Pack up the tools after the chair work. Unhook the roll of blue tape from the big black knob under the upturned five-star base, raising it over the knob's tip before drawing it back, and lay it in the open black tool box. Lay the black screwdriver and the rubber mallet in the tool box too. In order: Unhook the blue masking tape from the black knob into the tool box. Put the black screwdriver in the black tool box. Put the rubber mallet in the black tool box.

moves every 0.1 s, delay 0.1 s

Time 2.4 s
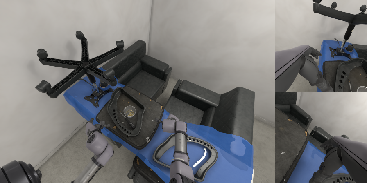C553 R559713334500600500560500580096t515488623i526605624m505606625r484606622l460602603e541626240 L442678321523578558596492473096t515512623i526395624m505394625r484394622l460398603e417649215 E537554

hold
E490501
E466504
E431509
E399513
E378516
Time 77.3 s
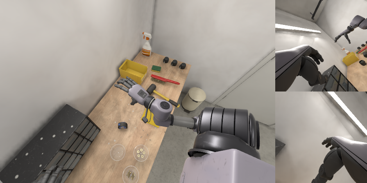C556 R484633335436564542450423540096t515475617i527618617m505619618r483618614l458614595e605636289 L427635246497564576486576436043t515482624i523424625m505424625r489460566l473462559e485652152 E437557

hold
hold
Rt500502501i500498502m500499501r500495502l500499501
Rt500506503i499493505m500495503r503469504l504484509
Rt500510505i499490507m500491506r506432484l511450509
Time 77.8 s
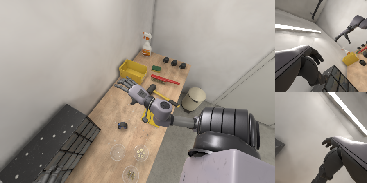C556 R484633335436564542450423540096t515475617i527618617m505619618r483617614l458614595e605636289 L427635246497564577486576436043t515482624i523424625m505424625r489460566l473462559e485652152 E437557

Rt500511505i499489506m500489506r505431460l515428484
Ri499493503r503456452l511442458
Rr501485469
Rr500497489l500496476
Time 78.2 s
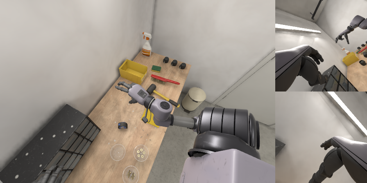C556 R484633335436564542450423540096t515487623i526605625m505607625r489542576l473538574e605636289 L427635246497564577486576436043t515482624i523424625m505424625r489460566l473462559e485652152 E437557

Rr500499494l500500493
R501504502498500500500t500503501i500500499m500496501l500500496
R502513506494502500500t500506502i500497500m500493501l500500498
R504525512489504499500t500509501i499494499m500490500
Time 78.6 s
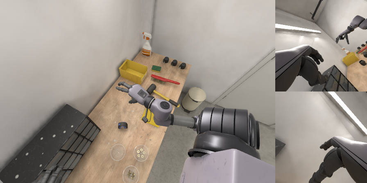C556 R485634335436565541450424542096t515489623i525599626m505605625r489540567l473537560e606636290 L427635246497564577486576436043t515482624i523424625m505424625r489460566l473462559e485652152 E437557

R507539518483507499500t500511501i500494499m500489500
R512548525479509498500t500511500m500489500
R518554530477512498500t500510500i500496499m500489500
R522555532477514498500t500510500i499493500m500489500
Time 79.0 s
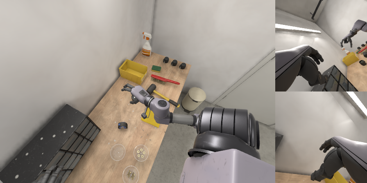C556 R488651343441575530455438564074t515502625i525592626m505591626r489540566l473538559e606634293 L427635246497564577486576436043t515482624i523424625m505424625r489460566l473462559e485652152 E437557

R526553532478517499500t500511500i499491500m500489500
R529550533479518499500t500510500i499489500m500495500
R533547533481519499500t500502500i499491500m500495500
R536544534483521499500t500502500i500496500m500497500
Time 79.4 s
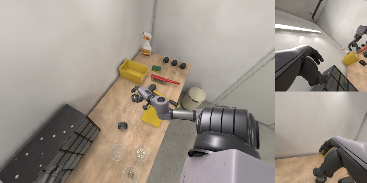C556 R499673356447583518472463589052t515514625i524581626m505580626r489540566l473538559e608630299 L427635246497564577486576436043t515482624i523424625m505424625r489460566l473462559e485652152 E437557

R540541534485523499500t500499500m500499500
R543537534487523500500t500506499i500498499m500497499r500500499l500500499
R545533535488523500500t500501500i500499500m500499500l500500501
R547530535490524500500t500502500i500498500m500498500l500500501
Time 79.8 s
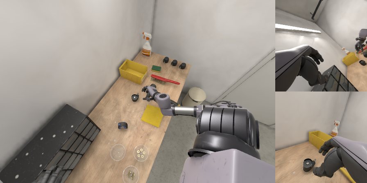C556 R516690370452586516502483599046t515516624i523577625m505577625r489540566l473538559e609627304 L427635246497564577486576436043t515482624i523424625m505424625r489460566l473462559e485652152 E437557

R550527535491526500500i500501500m500501500l500500501
R551522533493525501500
R551518532495525501500i500501500m500501500r500500501l500500499
R546513528497522500500
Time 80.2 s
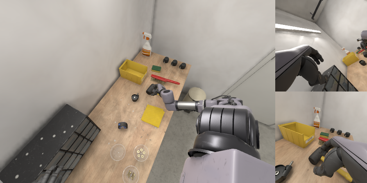C556 R537700384457588521537496593046t515516625i523577625m505578625r489540566l473538560e609623310 L427635246497564577486576436043t515482624i523424625m505424625r489460566l473462559e485652152 E437557

R536509521499518500500
R523505514500511500500
R511503507500506500500
R503500502
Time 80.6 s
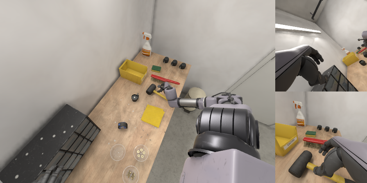C556 R550703392462588528556498583046t515516625i523578625m505578625r489540566l473538559e609621313 L427635246497564577486576436043t515482624i523424625m505424625r489460566l473462559e485652152 E437557

R500500499
hold
hold
hold
R499500500
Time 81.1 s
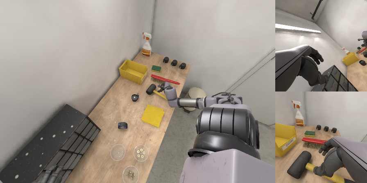C556 R551704393462588529557498582046t515516625i523578625m505578625r489540566l473538559e608621313 L427635246497564577486576436043t515482624i523424625m505424625r489460566l473462559e485652152 E437557

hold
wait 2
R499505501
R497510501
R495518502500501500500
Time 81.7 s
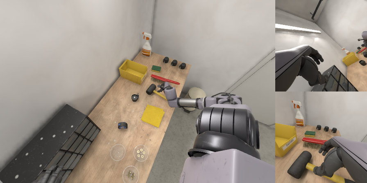C556 R551704393462588529557498582046t515516625i523578625m505578625r489540566l473538559e608622312 L427635246497564577486576436043t515482624i523424625m505424625r489460566l473462559e485652152 E437557

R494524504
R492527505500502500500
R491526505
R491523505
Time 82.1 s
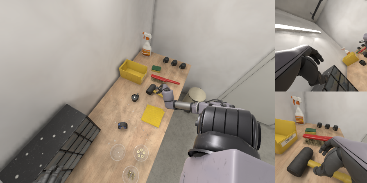C556 R548713394463588529558498581046t515516625i523578625m505578625r489540566l473538559e600632308 L427635246497564577486576436043t515482624i523424625m505424625r489460566l473462559e485652152 E437557

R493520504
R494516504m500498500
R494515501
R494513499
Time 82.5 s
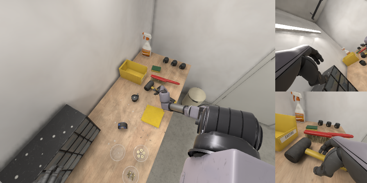C556 R546721397464588530559497581047t515516625i523578625m505579624r489540566l473538559e591639306 L427636246497564577486576436043t515482624i523424625m505424625r489460566l473462559e485652152 E437557

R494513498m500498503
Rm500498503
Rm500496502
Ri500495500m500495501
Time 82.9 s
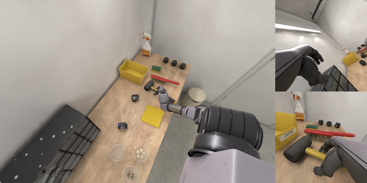C556 R545723398464588530559496581049t515516625i524582626m505580626r489540566l473538559e587641305 L427636246497564577486576436043t515482624i523424625m505424625r489460566l473462559e485652152 E437557

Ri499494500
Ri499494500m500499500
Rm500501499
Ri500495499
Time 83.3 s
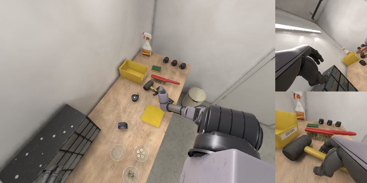C556 R544724397463588530559498581046t515516625i523579626m505576627r489540566l473538559e587641305 L427635246497564577486576436043t515482624i523424625m505424625r489460566l473462559e485652152 E437557

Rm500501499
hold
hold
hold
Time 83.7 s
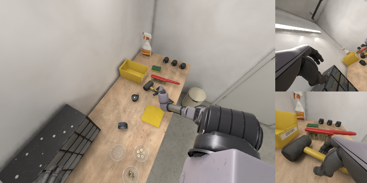C556 R544724397463588529559498581045t515516625i523576625m505577626r489540566l473538559e587641306 L427635246497564577486576436043t515482624i523424625m505424625r489460566l473462559e485652152 E437557

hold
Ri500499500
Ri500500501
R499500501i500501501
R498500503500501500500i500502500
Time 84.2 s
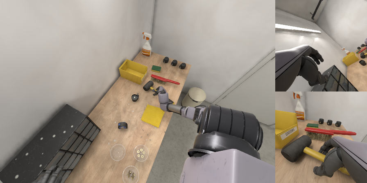C556 R544724397463588529559498581044t515516625i523575625m505577625r489540566l473538559e587641306 L427635246497564577486576436043t515482624i523424625m505424625r489460566l473462559e485652152 E437557

R496500506500502500500
R494500510500503500500
R493500513500504500500i500501500
R492499515500504500500
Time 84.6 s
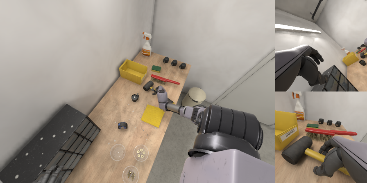C556 R543724400464588530561498579045t515516625i523577625m505577625r489540566l473538559e584642307 L427635246497564577486576436043t515482624i523424625m505424625r489460566l473462559e485652152 E437557

R492499515500504500500
R492500514500504500500
R493500512500504500500
R495500509500503499500
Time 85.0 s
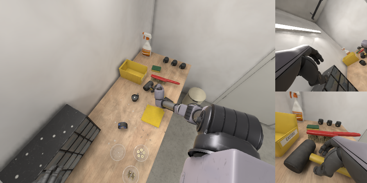C556 R540724406465588532565498576046t515516625i523577625m505577625r489540566l473538559e576643310 L427635246497564577486576436043t515482624i523424625m505424625r489460566l473462559e485652152 E437557

R498500506
R499500502500501500500
hold
hold
